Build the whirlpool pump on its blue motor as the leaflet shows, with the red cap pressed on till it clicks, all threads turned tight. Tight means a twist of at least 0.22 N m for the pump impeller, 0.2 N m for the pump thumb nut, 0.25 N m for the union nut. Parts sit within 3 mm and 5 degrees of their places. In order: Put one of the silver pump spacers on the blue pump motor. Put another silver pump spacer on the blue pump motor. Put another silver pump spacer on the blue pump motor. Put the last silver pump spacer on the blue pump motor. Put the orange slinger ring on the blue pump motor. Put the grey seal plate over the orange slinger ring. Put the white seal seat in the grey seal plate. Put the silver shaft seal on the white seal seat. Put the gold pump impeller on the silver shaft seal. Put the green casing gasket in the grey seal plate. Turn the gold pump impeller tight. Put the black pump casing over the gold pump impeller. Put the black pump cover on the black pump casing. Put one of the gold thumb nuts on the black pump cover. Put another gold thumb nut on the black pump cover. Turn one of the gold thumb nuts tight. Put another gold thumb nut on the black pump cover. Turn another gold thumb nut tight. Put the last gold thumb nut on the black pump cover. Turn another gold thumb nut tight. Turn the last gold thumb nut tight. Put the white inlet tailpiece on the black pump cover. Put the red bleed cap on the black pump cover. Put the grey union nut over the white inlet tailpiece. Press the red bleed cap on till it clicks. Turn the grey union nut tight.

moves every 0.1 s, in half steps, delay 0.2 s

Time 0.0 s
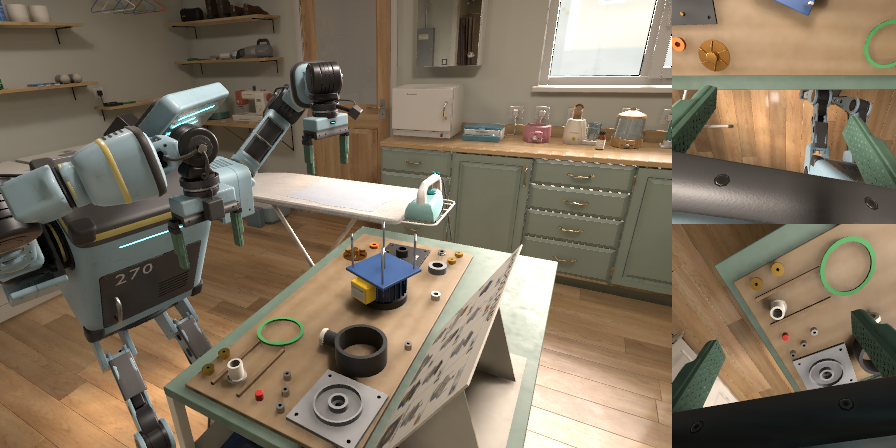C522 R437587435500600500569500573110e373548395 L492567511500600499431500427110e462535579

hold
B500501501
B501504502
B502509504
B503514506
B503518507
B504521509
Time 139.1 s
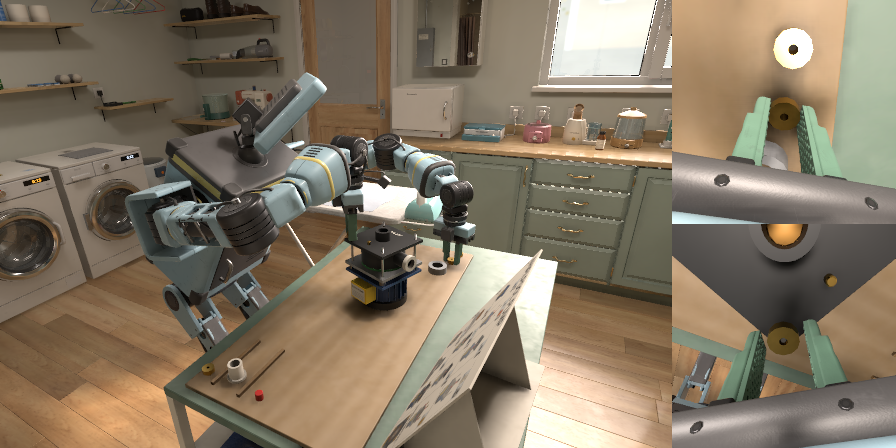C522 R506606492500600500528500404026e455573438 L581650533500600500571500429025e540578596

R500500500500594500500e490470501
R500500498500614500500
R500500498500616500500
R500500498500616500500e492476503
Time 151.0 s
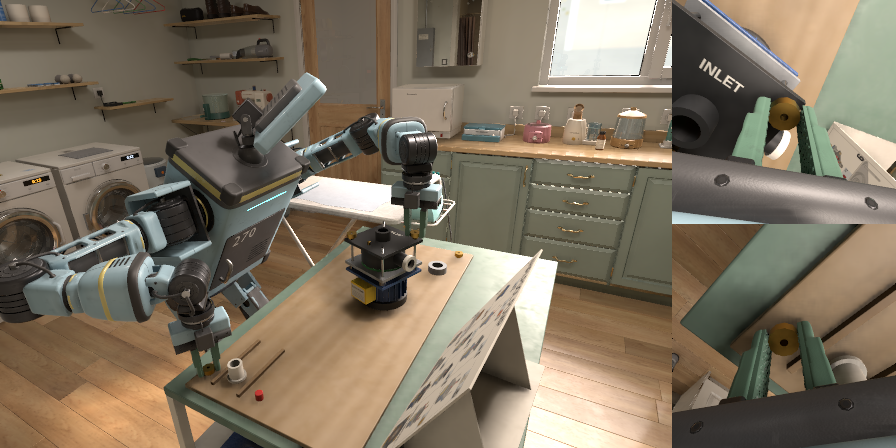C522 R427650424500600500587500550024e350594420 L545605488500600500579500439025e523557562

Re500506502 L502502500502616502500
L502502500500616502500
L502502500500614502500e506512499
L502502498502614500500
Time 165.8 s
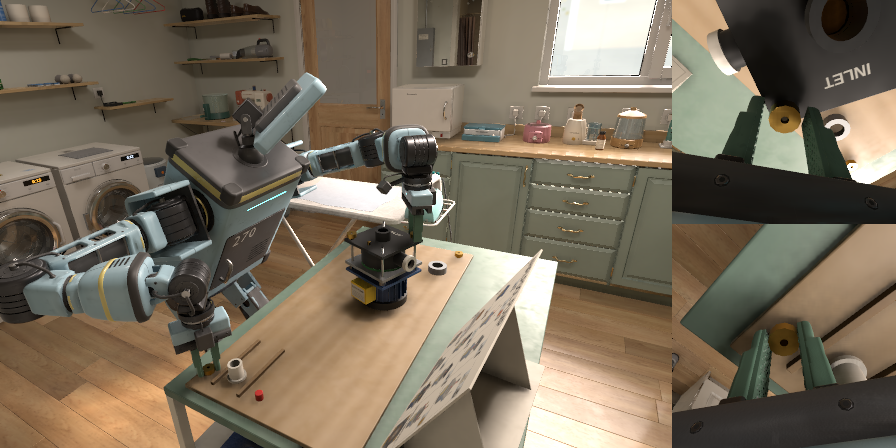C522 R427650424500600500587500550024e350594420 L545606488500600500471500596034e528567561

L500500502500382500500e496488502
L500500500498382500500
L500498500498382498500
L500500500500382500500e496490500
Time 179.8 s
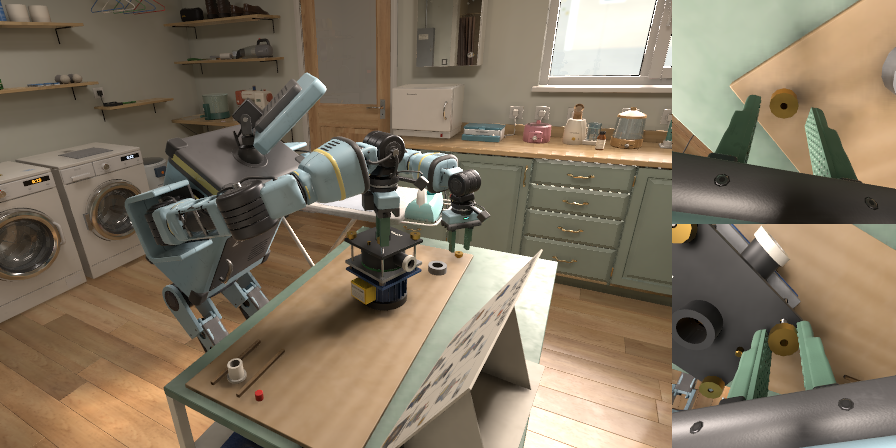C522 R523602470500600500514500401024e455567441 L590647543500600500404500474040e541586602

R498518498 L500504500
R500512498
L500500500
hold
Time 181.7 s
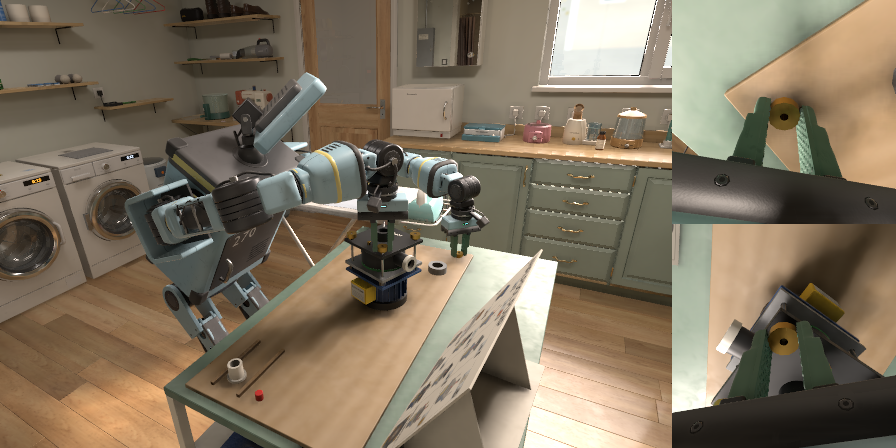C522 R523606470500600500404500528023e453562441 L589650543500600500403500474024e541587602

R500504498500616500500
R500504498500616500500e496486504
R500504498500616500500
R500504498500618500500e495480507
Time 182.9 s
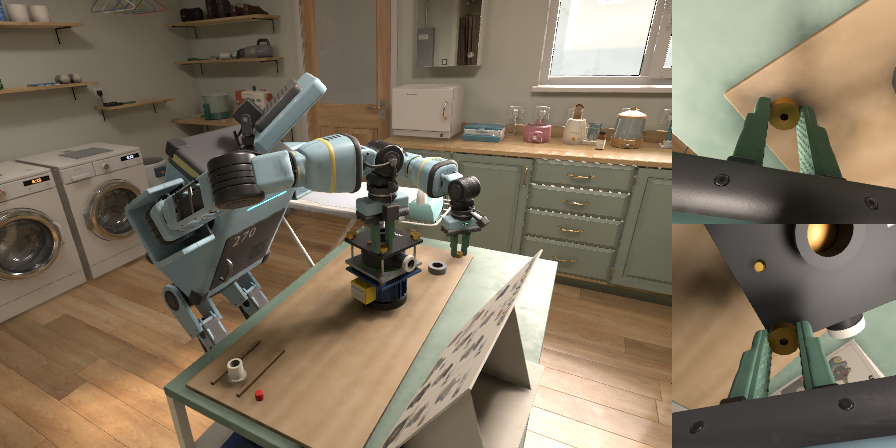C522 R523606470500600500597500523023e450551445 L589649543500600500403500474024e541587602

R500502500500614500500e496478517
R500502500500606500500
R500502500500566500500
R500502500500524500500
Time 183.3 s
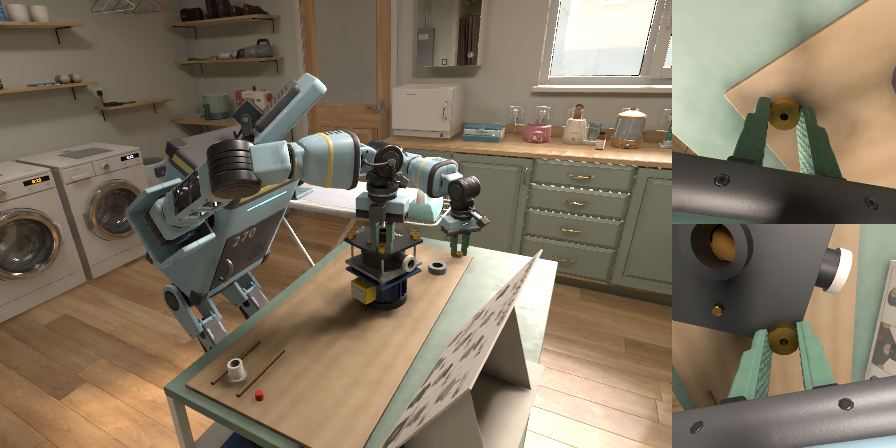C522 R523606470500600500580500440023e449546449 L589650543500600500403500474024e541587602

hold
hold
R500502500500452500511e503508494
R500502500500404500500
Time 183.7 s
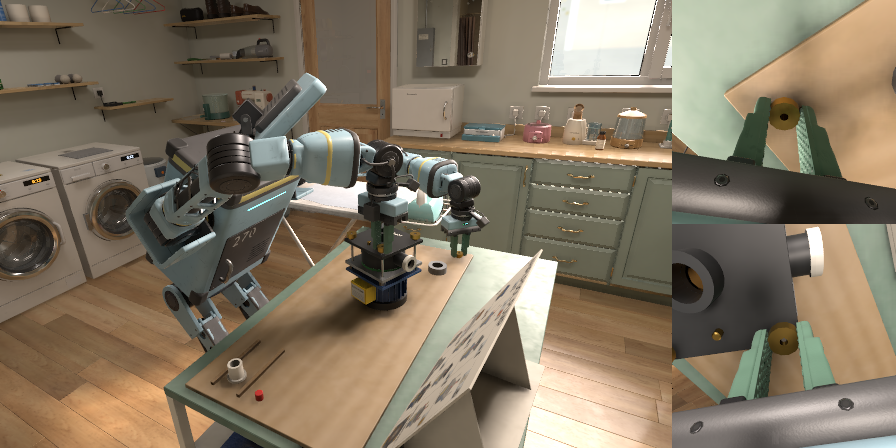C522 R523606470500600500567500425023e449546449 L589649543500600500403500474024e541587602

R500502500500388500500e504522483
R500500498500388500500
R500500500500390500500e505518487
R500500500500390500500
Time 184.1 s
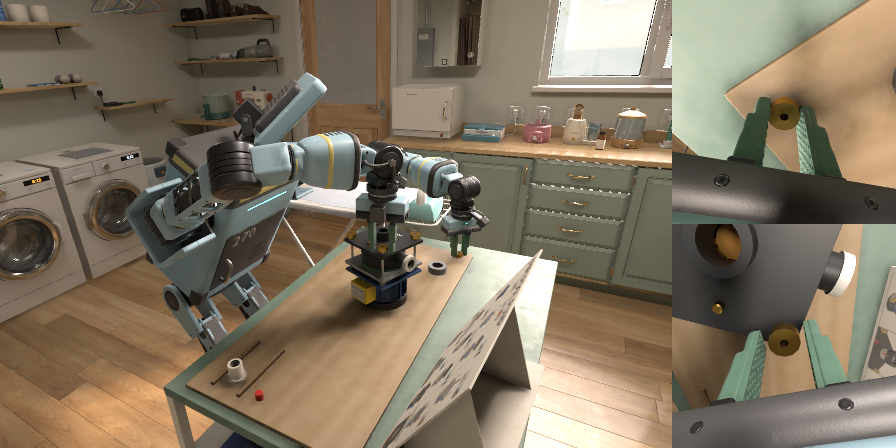C522 R523606470500600500599500483034e450550446 L590650543500600500403500474024e541587602

R500500500500390500500
R500500500500390500500e505516493
R500500500500390500500
R500500500500390500500
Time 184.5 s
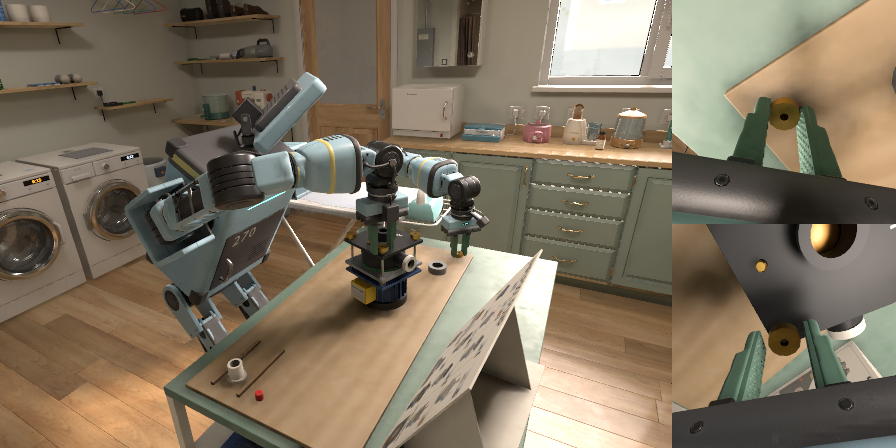C522 R523606470500600500578500562034e451554443 L590650543500600500403500474024e541587602

R500500500500390500500e505516493
R500500500498390500500
R500500500500390500500
R500502500500390502500e502514496
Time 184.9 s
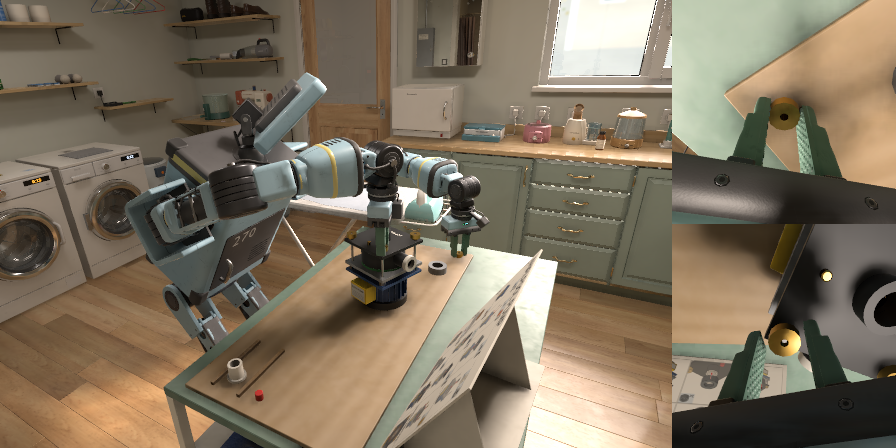C522 R523606470500600500506500600034e452558442 L590649543500600500403500474024e541587602

R500500500500390500500
R500498502500388500500
R500500500500388500500e504512498
R502502500500390500500
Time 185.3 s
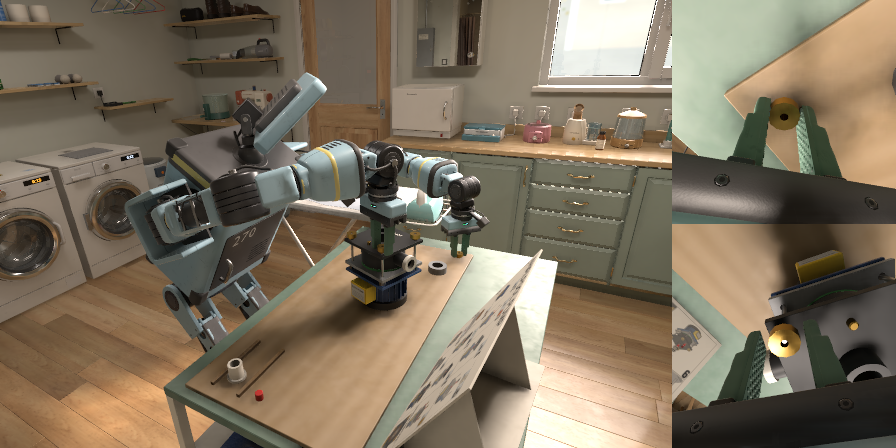C522 R523606470500600500429500571034e453562440 L589650543500600500403500474024e541587602

R500500500500390500500
R500500500500390500500e504512498
R500500500500390500500
R500500500500390500500e502510498
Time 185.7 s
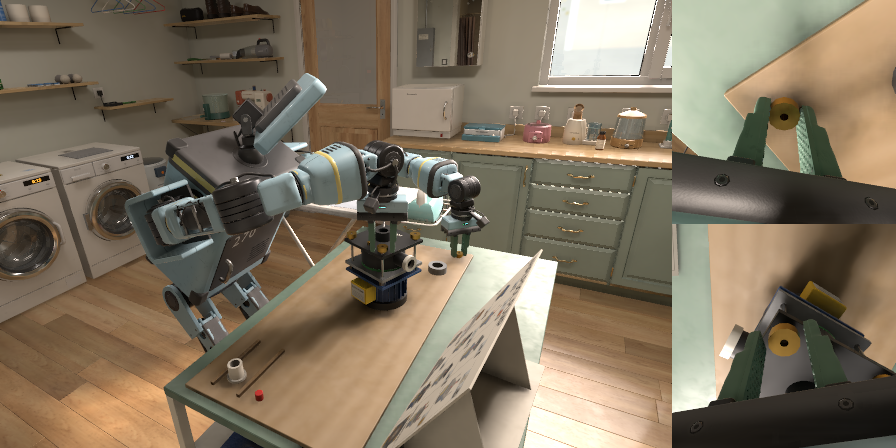C522 R523606470500600500400500494034e454565440 L589649543500600500403500474024e541587602

R500502500500390500500
R500500500500396498477e502506498
R500500500500436500500
R500498500500488500500
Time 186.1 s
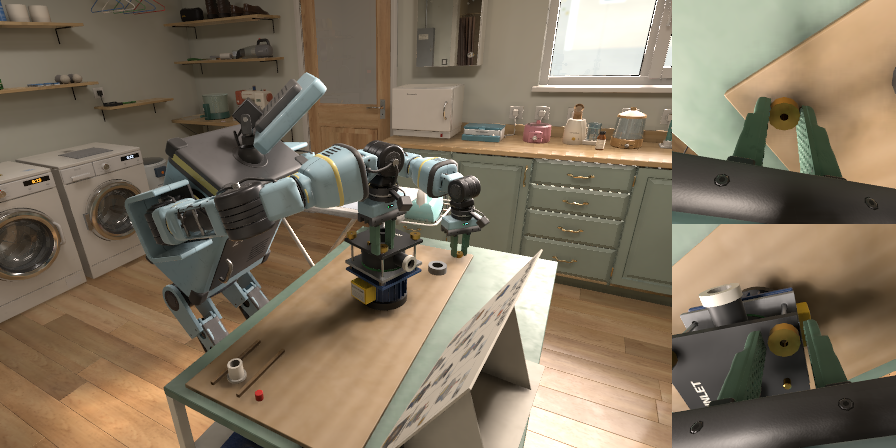C522 R523606470500600500437500422034e455567440 L590650543500600500403500474024e541587602

R500500500500548500500
R500500500500592500500
R500500500500610500500e496486502
R500500500500614500500
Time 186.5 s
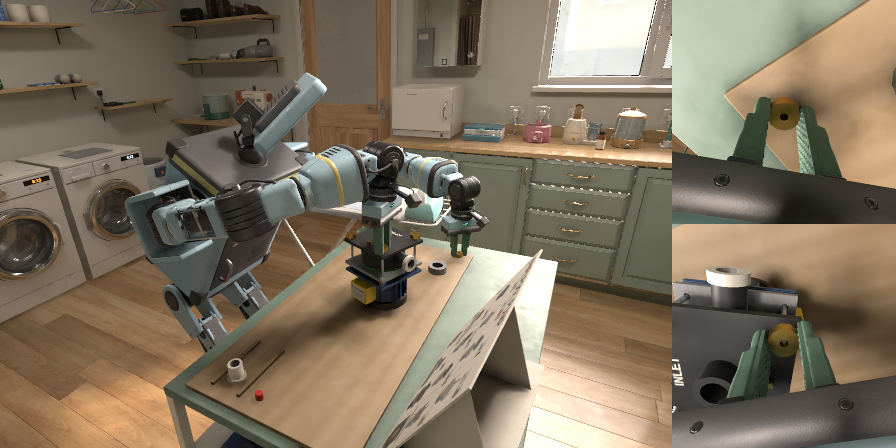C522 R523606470500600500432500427024e455567440 L589649543500600500403500474024e541587602

R500500500500614500500e496486502
R500500500500614500500
R500500500500614500500e496482504
R500500500500614500500
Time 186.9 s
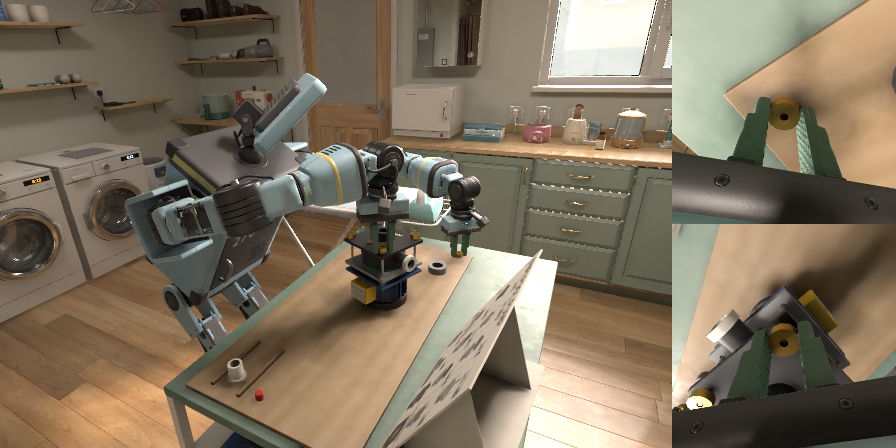C522 R523606470500600500400500504024e454564440 L589649543500600500403500474024e541587602

R500500500498614500500
R500500500500614500500e499484506
R500500500500616500500
R500500500500616500500e497482506
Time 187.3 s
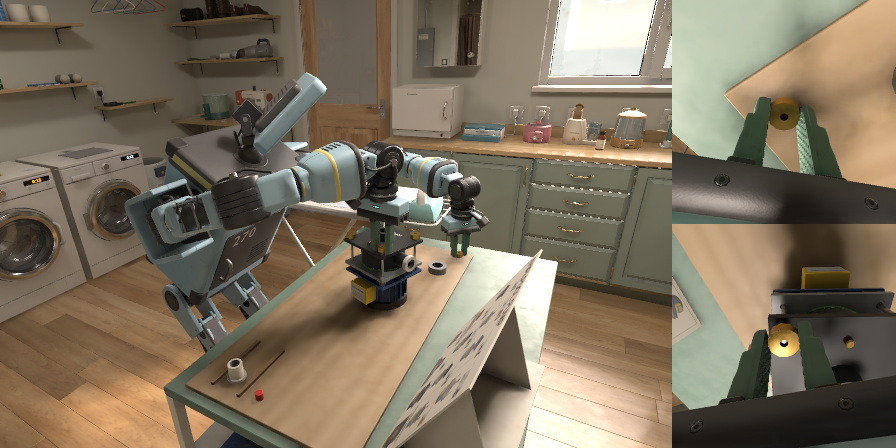C522 R523606470500600500439500579024e453560441 L590650543500600500403500474024e541587602

R500500500500614500500
R500500500500614500500e495482507
R500500500500614500500
R500500500500614500500e495482509
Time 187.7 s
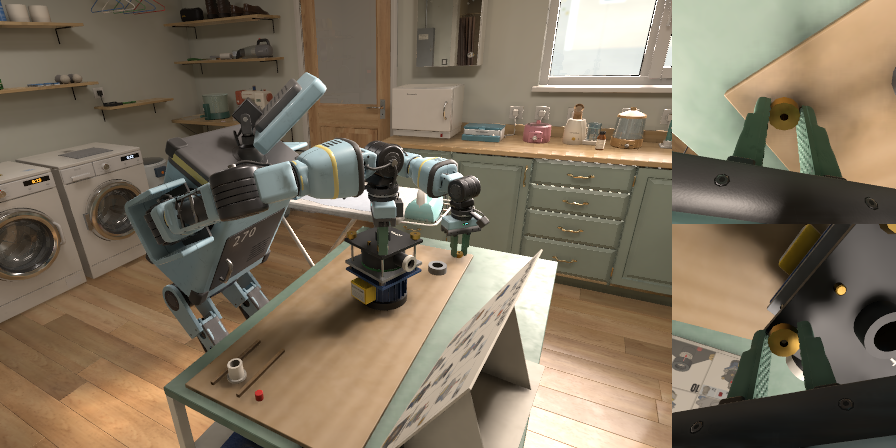C522 R523606470500600500521500598024e452557442 L589649543500600500403500474024e541587602

R500500498500614500500
R500500498498614500500e495480511
R500500498498614500500
R500500500500614500500e495476515
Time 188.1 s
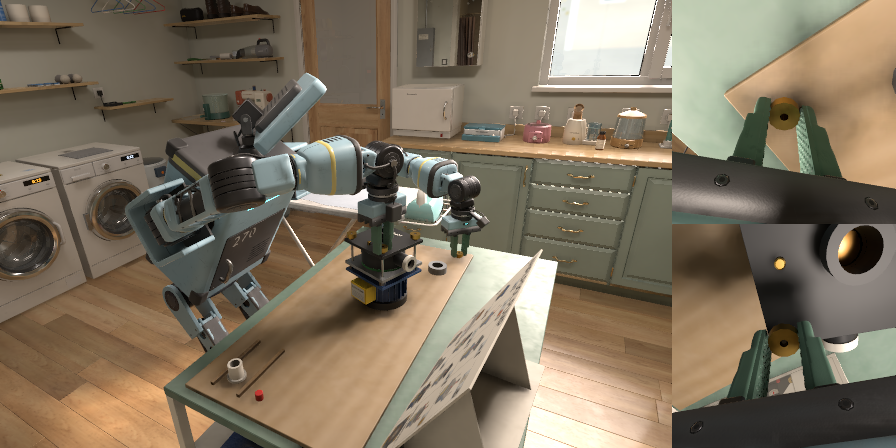C522 R523606470500600500588500547024e451553444 L589650543500600500403500474024e541587602

R500500500500614500500
R500500500500614500500
R500500500500614500500e496478517
R500500500500606500500
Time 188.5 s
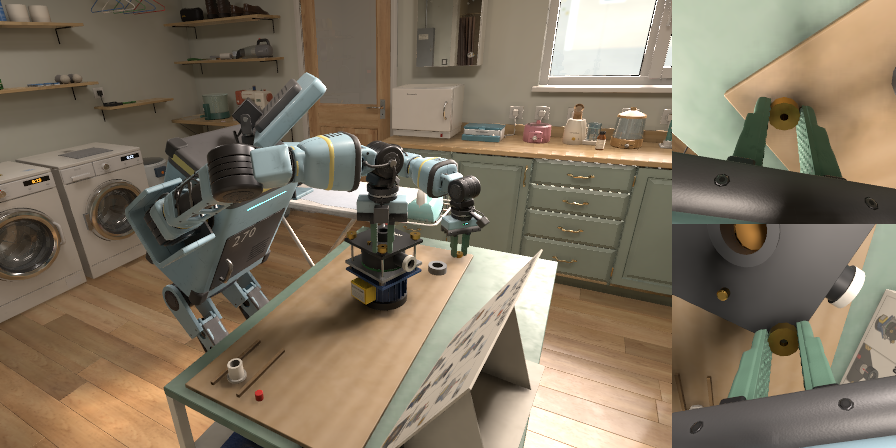C522 R523606470500600500593500462023e450549447 L589649543500600500403500474024e541587602

R500500500498566500500
hold
hold
R500500500500500500500
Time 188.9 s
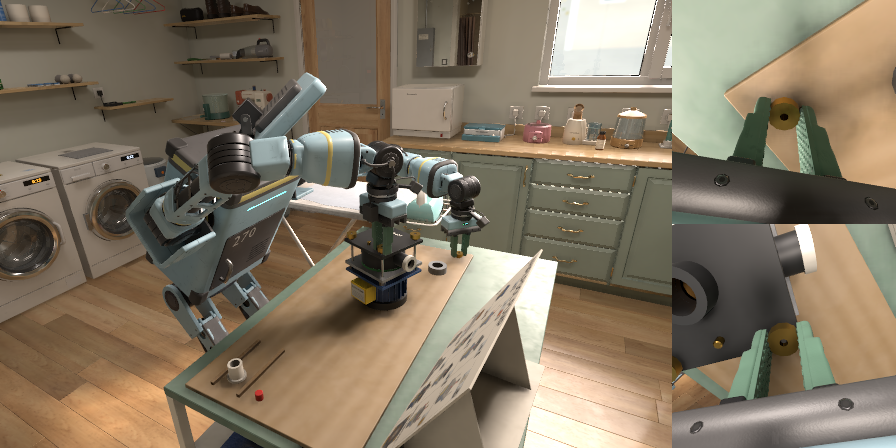C522 R523606470500600500554500416023e450545450 L589650543500600500403500474024e541587602

R500500500500492500511
R500500500500450500500e501506494
R500500500500406500500
R500500498500386500500e504522483
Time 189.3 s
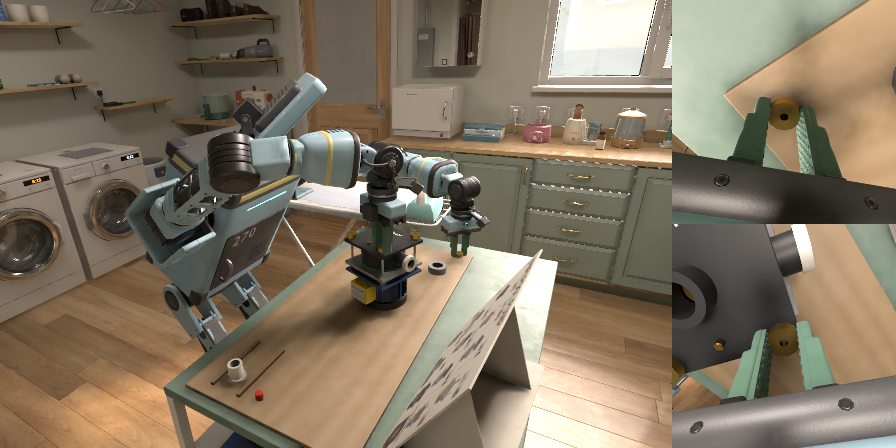C522 R523606470500600500560500420031e450546449 L589649543500600500403500474024e541587602

R500502498500382500500
R500500500500382500500e505520487
R500500500500382500500
R500500500500382500500e505518489
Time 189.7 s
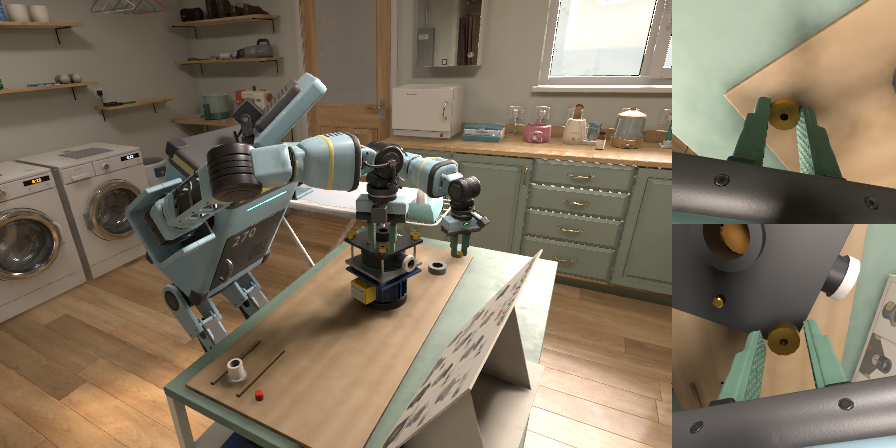C522 R523606470500600500600500493034e450551445 L589650543500600500403500474024e541587602

R500500500500382502500
R500500502500382502500
R500502500500382500500e505518491
R500500500500384500500
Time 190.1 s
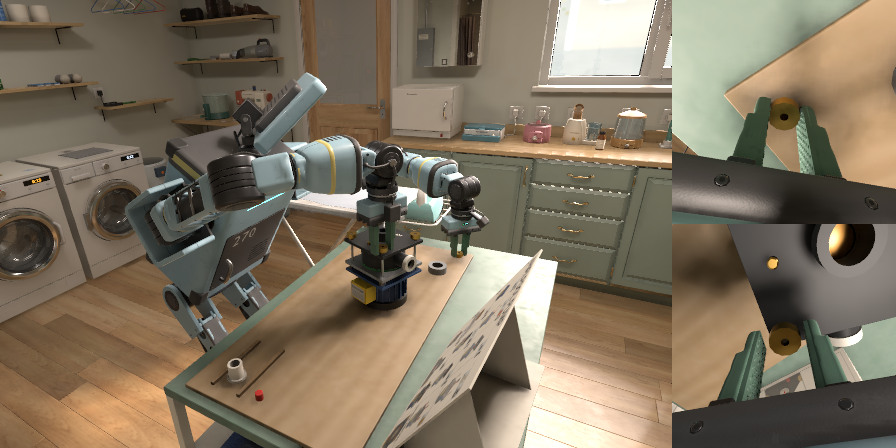C522 R523606470500600500567500574034e452556443 L589649543500600500403500474024e541587602

R500500500500384500500e503516494
R500502500500382500500
R500500500500382500500e503516494
R500500500500382500500
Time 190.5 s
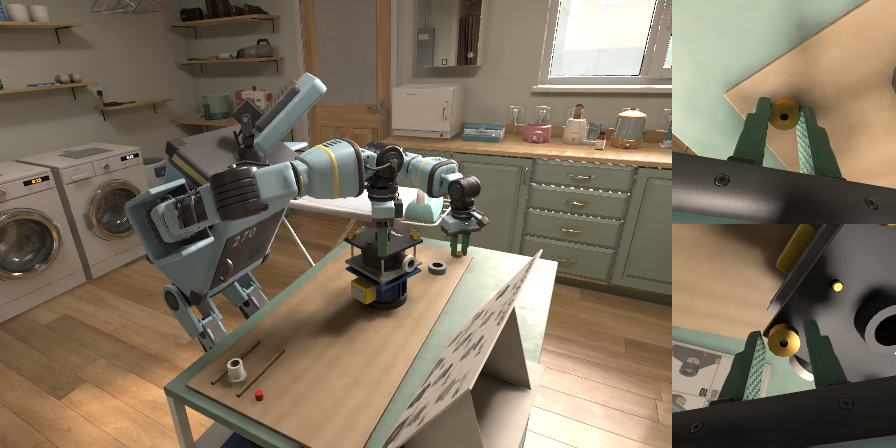C522 R523607470500600500485500599034e452560441 L589650543500600500403500474024e541587602

R500498500500382500500e504510498
R500500500500382502500
R500500502500382500500
R500502500500382500500e504512498
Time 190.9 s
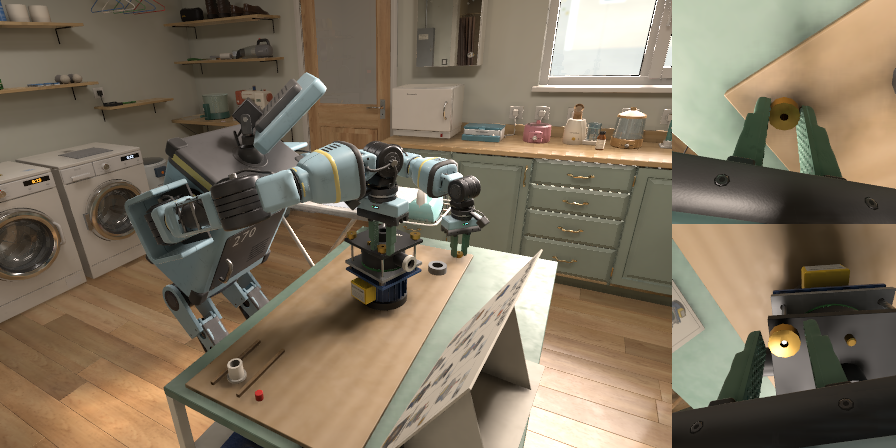C522 R523606470500600500413500549034e453563440 L589650543500600500403500474024e541587602

R500500500500382500500
R500498500500382500500
R500500500500382500500e502510498
R502500500500382500500
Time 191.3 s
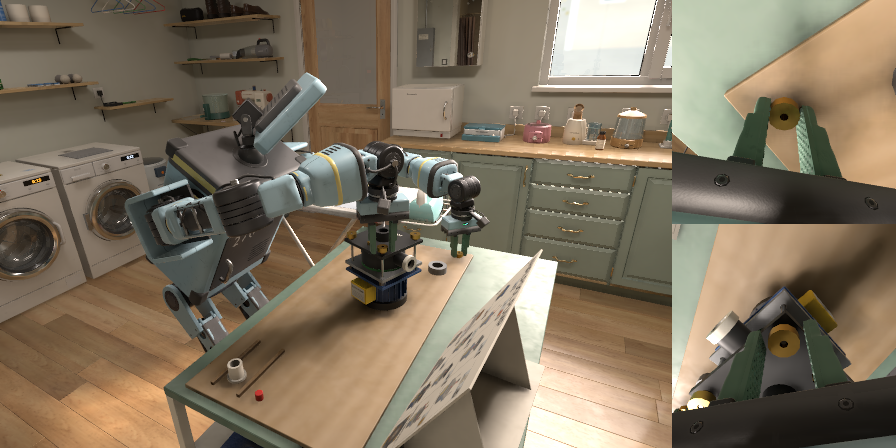C522 R523606470500600500407500462034e454566440 L589650543500600500403500474024e541587602

R500500500500382500500
R500502500500384500500e502510498
R500500500500392500477
R500498500500432500500
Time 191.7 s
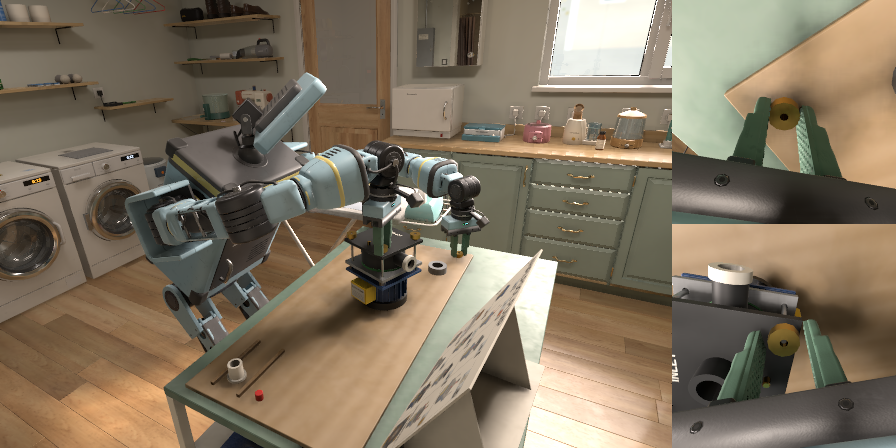C522 R523607470500600500472500404034e455569439 L589650543500600500403500474024e541587602

R500502500500482500500
R500502500500540500500e496490500
R500502500500588500500e490470503
R500502500500610500500
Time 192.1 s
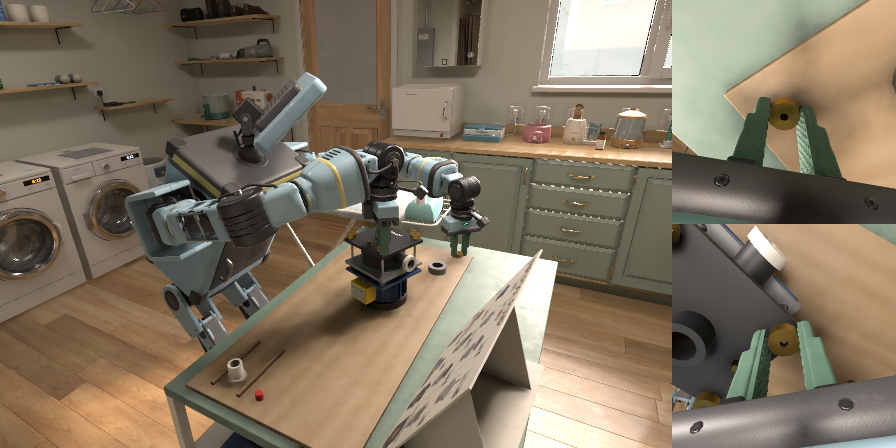C522 R523606470500600500507500400024e455568440 L589650543500600500403500474024e541587602

R500502500500616500500e494482503
R500502500500618500500
R500502500500618500500e494484503
R500502500500618500500
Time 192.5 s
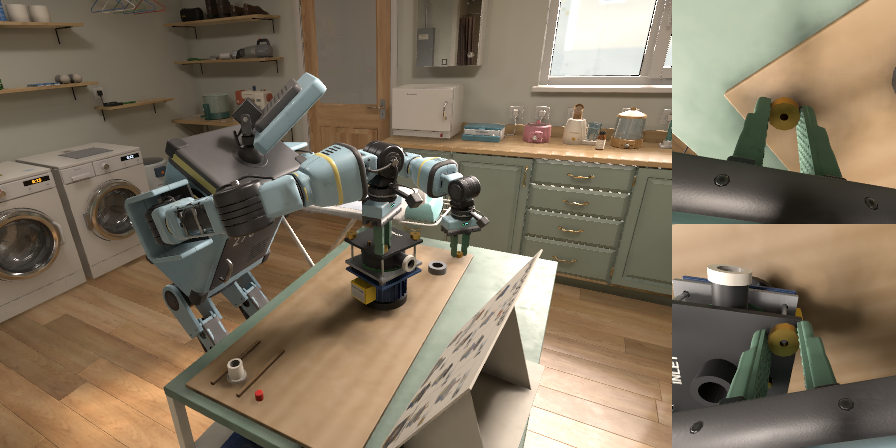C522 R523606470500600500431500428024e454564440 L589650543500600500403500474024e541587602

R500502500500618500500e496484504
R500502500500618500500
R500502500500618500500
R500502500500612500500
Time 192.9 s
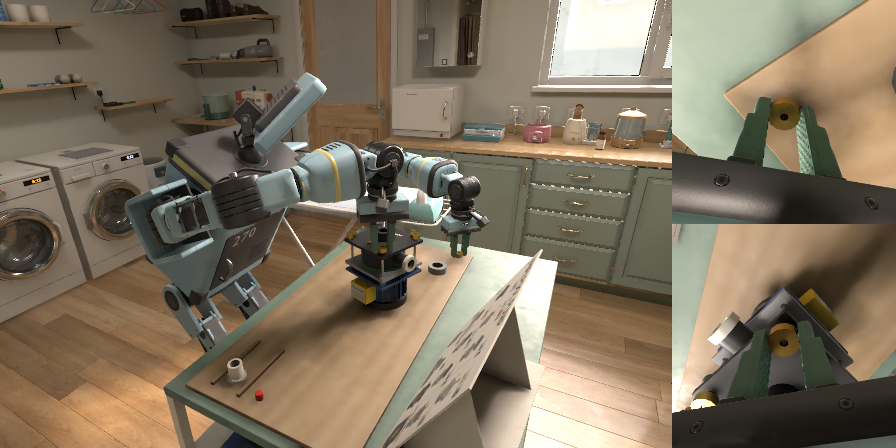C522 R523606470500600500400500509024e453560441 L589649543500600500403500474024e541587602

R500502500500606500500
R500502500500606500500e497484506
R500502500500612500500
R500502500500618500500e497482508
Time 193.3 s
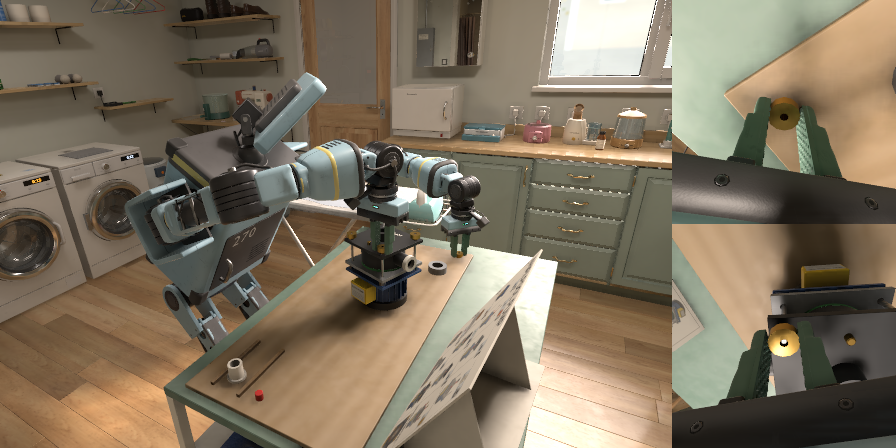C522 R523606470500600500441500581024e452558442 L589650543500600500403500474024e541587602

R500502500500618500500
R500502500500618500500e497480510
R500502498500618500500
R500502498500618500500e497478512
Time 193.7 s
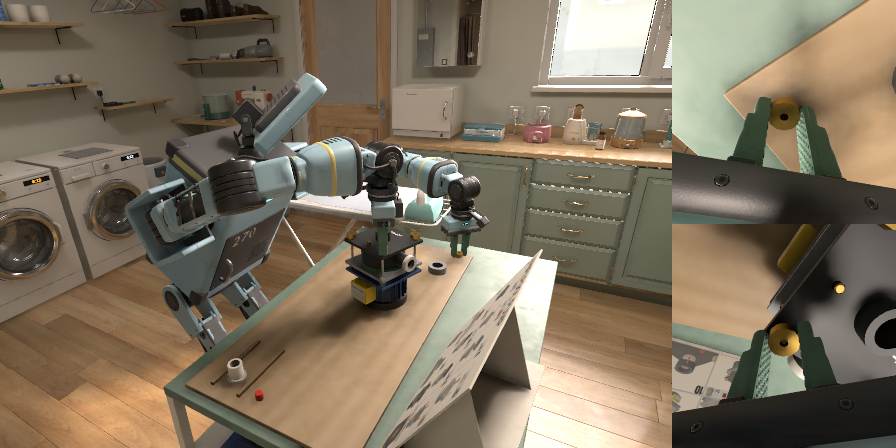C522 R523606470500600500525500597024e451554444 L589650543500600500403500474024e541587602

R500502498500618500500
R500502498500618500500e495478515
R500502498500618500500
R500502498500618500500e496478517
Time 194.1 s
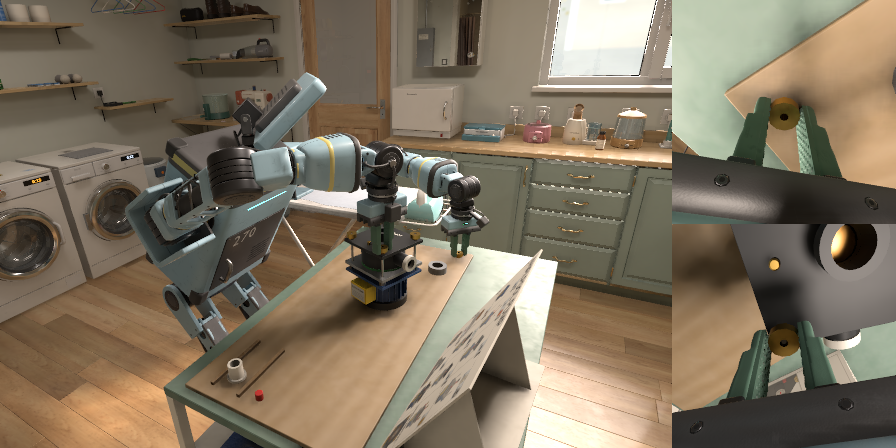C522 R523606471500600500592500540024e450549446 L589649543500600500403500474024e541587602

R500502498498618500500
R500504498498618500500e498476522
R500504498500618500500
R500504498500590500500e498480520
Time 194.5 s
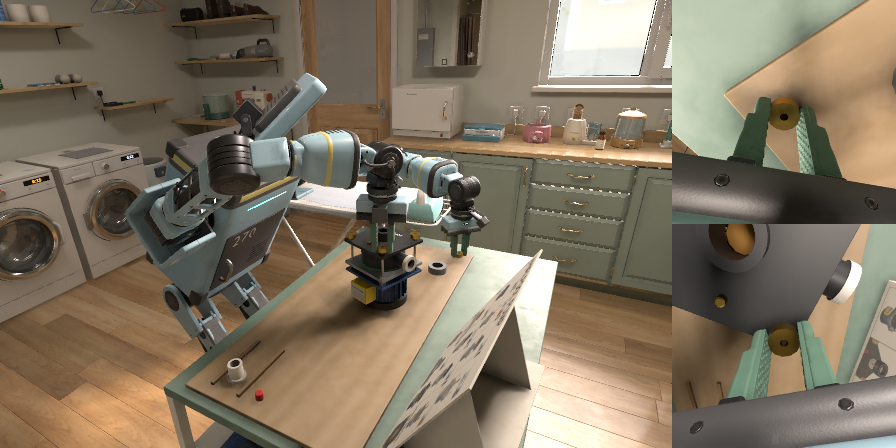C522 R523606471500600500588500453024e449544451 L589649543500600500403500474024e541587602

R500502498500542500500
hold
hold
R498504500498450502510e507536467
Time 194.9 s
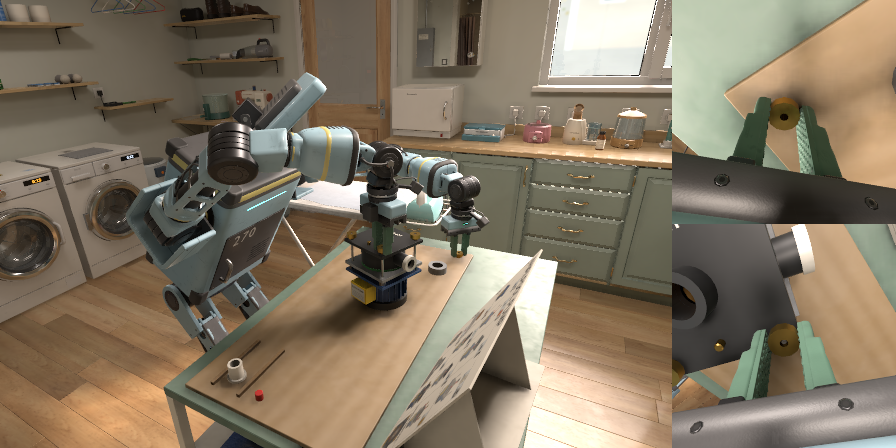C522 R523606471501600500553500415024e449542453 L589650543500600500403500474024e541587602

R500502498498400500500
R502500496502382500500
R500498500500382500500
R500500502500382500500e505524485
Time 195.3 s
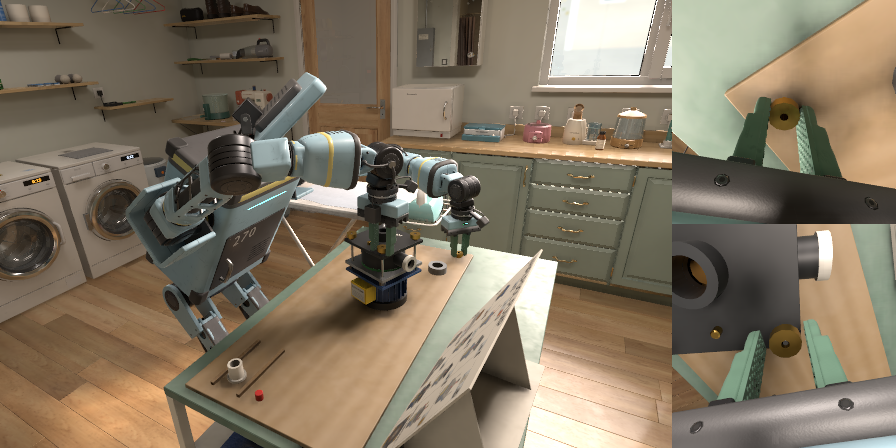C522 R523607470500600500586500449034e450549447 L590650543500600500403500474024e541587602

R500500500500382500500
R500500500500382500500e505520489
R500500500500382502500
R500500502500382502500e505518493
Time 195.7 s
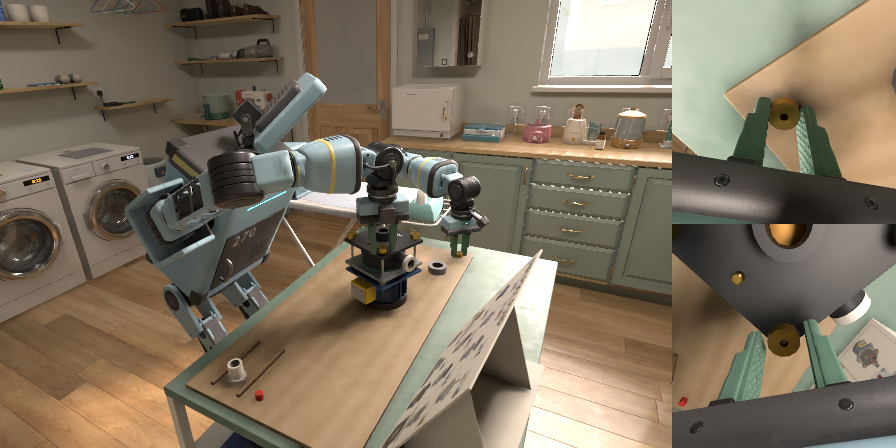C522 R523607470501600500593500536034e451554443 L589650543500600500403500474024e541587602

R500500500500382500500
R500500500500382500500e501516492
R500502500500384500500
R500500500500390500500e502506498
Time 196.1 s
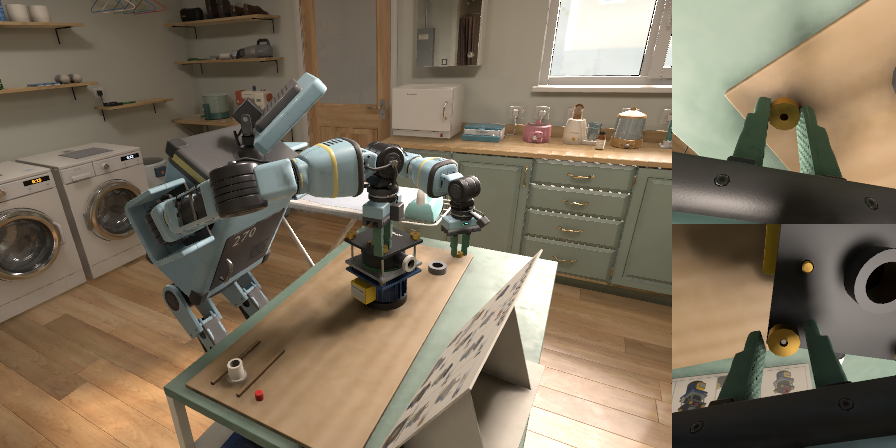C522 R523607470500600500530500596034e452558442 L590649543500600500403500474024e541587602

R498500500500394502500
R500498500500392500500e504510498
R502500500500386500500
R500500500500384500500e504514496
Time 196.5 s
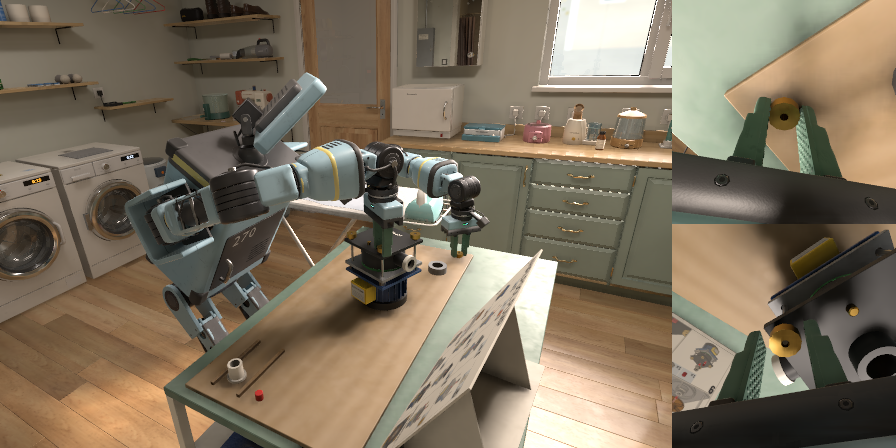C522 R523607470500600500448500586034e453561441 L589649543500600500403500474024e541587602

R500502500500382500500
R500500500500382500500e504512498
R500502500500382500500
R500498502500382500500e504510500
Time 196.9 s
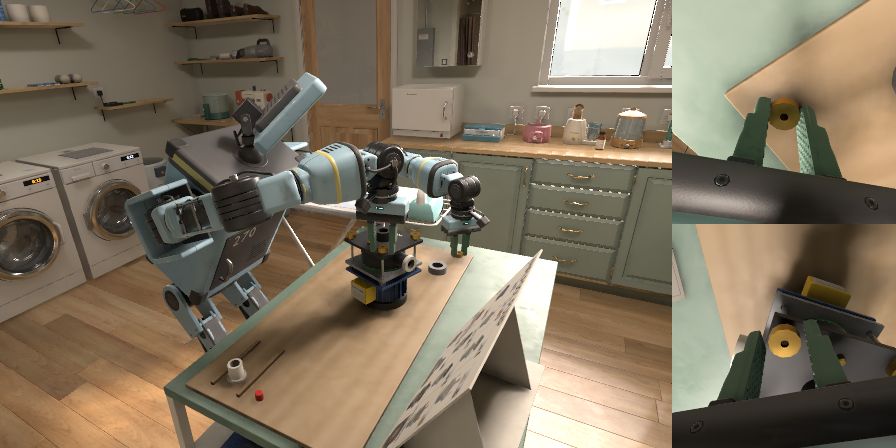C522 R523607470500600500401500514034e454564440 L590649543500600500403500474024e541587602

R500500500500382500500
R500500500500382500500e502510498
R500500500500382500500
R500498500500382500500
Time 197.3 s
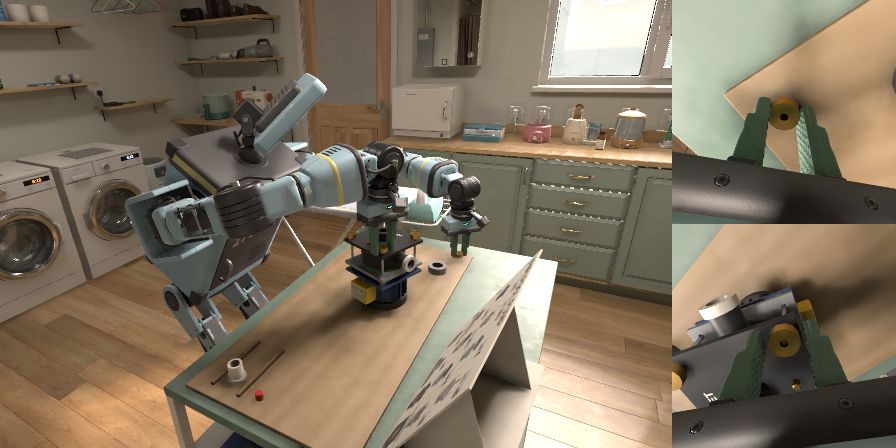C522 R523607470500600500428500431034e454567440 L589650543500600500403500474024e541587602

R500502500500384500477e502510498
R500502500500420500500
hold
R500500500500530500500
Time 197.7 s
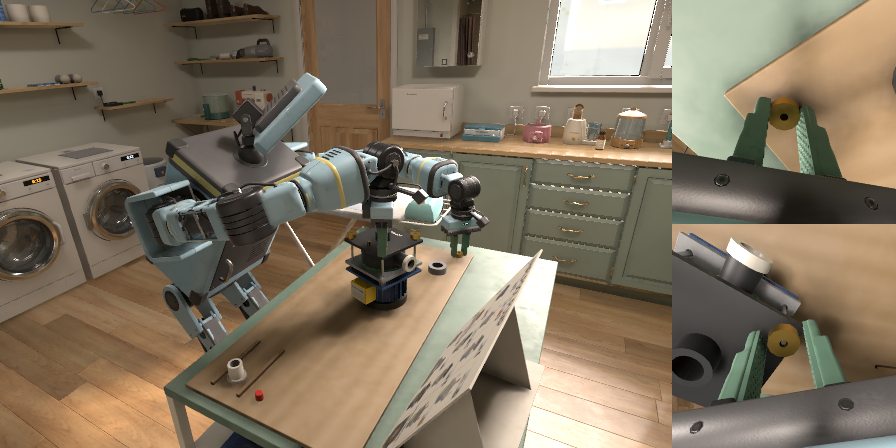C522 R523607470500600500505500400025e455569439 L590649543500600500403500474024e541587602

R500500500500584500500e496492500
R500500500500610500500
R500500500500616500500e494486501
R500500500500618500500
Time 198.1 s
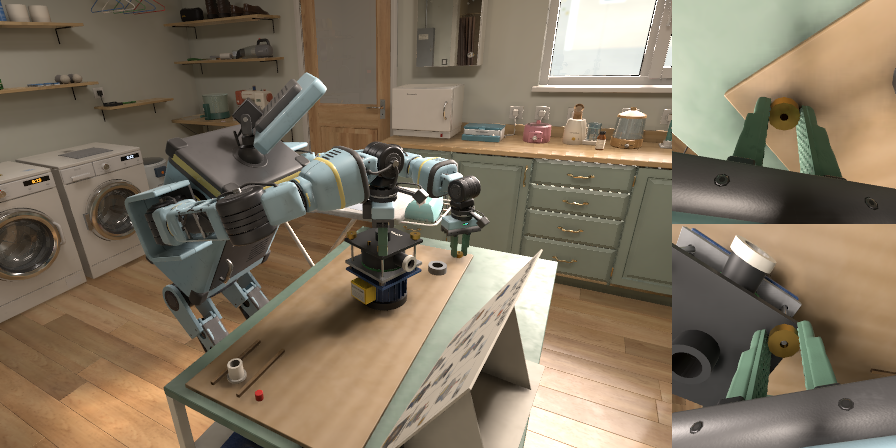C522 R523607470500600500470500405025e455568440 L590650543500600500403500474024e541587602

R500500500500618500500
R500500500500618500500e496486502
R500500500500618500500
R500500500500618500500e498486504
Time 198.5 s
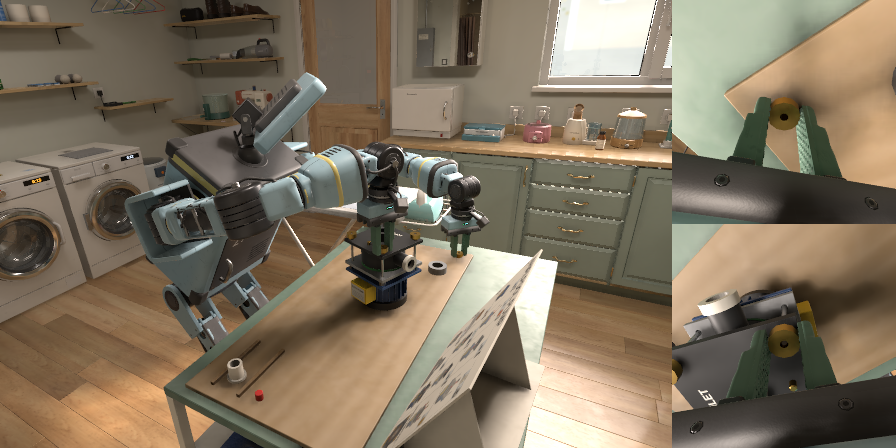C522 R523607470500600500407500464025e454565440 L589650543500600500403500474024e541587602

R500500500500618500500
R500500500500618500500e496484504
R500500500500618500500
R500500500500618500500e497482506
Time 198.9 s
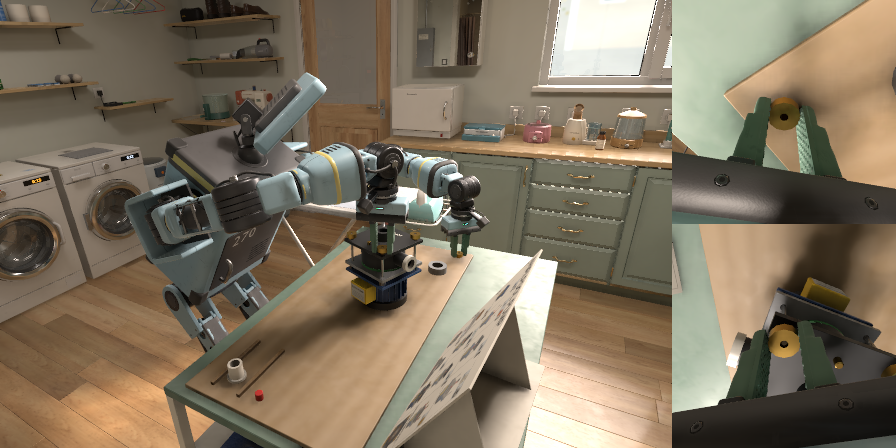C522 R523607470500600500414500551025e453562440 L589650543500600500403500474024e541587602

R500500500500618500500
R500500500500618500500e497480508
R500500500500618500500
R500500500500618500500e497480508
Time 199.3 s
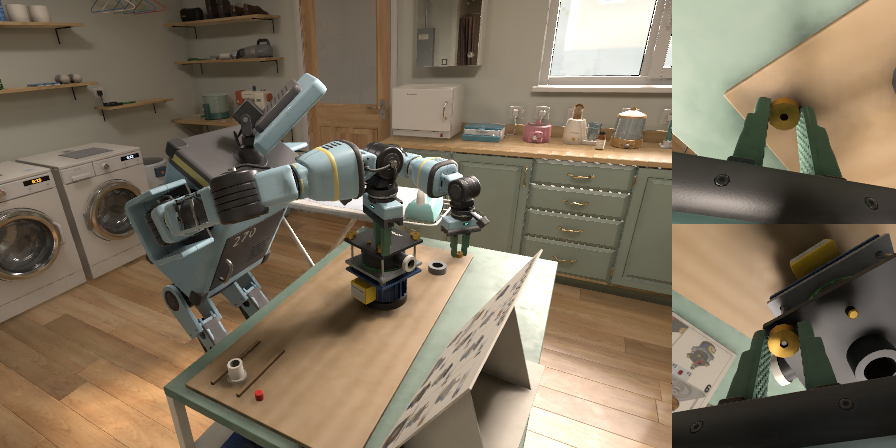C522 R523607470500600500486500599025e452558442 L589650543500600500403500474024e541587602

R500500500500618500500
R500500498500618500500e497480510
R500500498500618500500
R500502498500618500500e497478512
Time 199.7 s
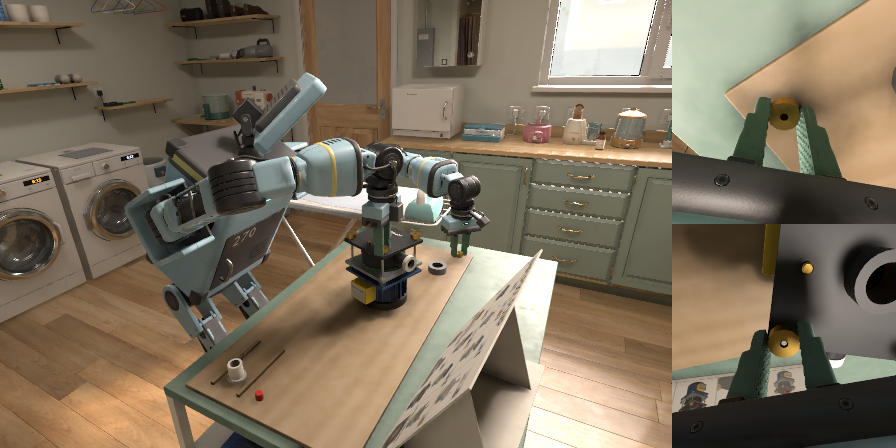C522 R523607471500600500569500573025e451554444 L590649543500600500403500474024e541587602

R500502498500618500500
R500502498500618500500e495478515
R500502498500618500500
R500502498498618500500e496476519
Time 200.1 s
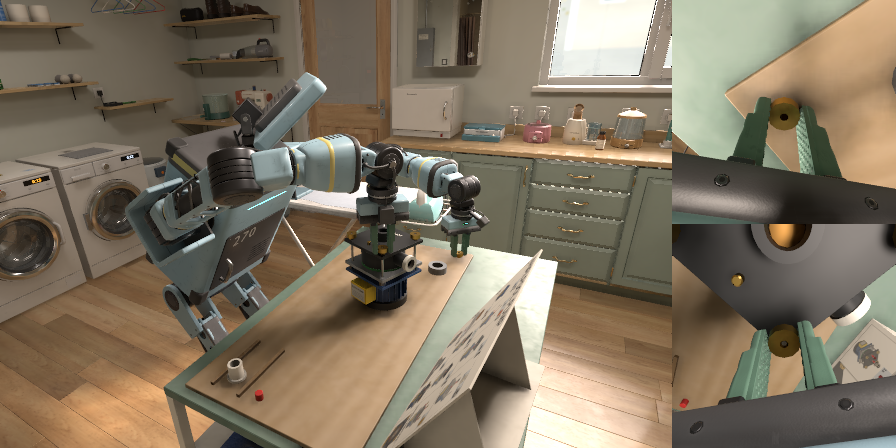C522 R523607471500600500600500491025e450549446 L590649543500600500403500474024e541587602

R500502498498616500500
R500502498500582500500
R500502498500534500500
hold
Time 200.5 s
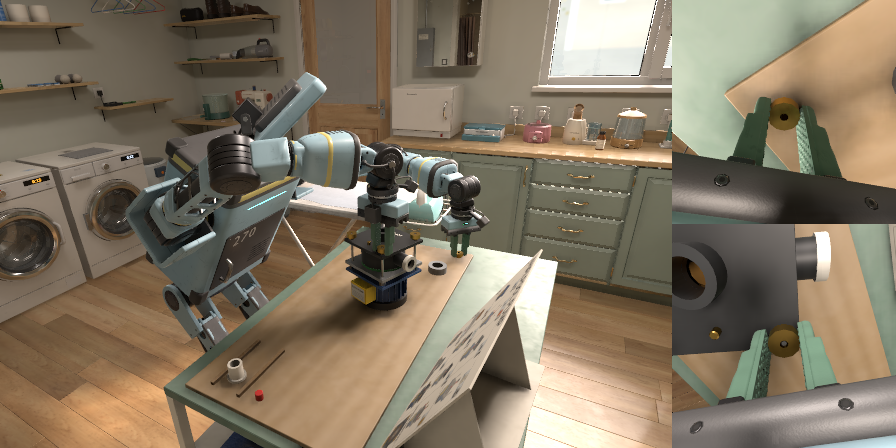C522 R523607471500600500558500419025e449545450 L589649543500600500403500474024e541587602

hold
R498502498500450500510e502506496
R498502498500400500509
R500500498500382500500e506522483
